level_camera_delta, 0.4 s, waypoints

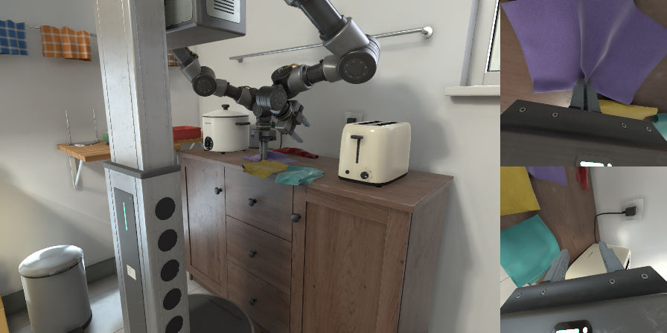R 188 122 1068, 59 58 57, 41 -82 40, 56. L 58 256 1310, 0 100 0, 69 0 -72, 3. Base. Camera 1080, 0 23 97, 100 1 0

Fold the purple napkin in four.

R500500500 L500500500500500500517 B500500500
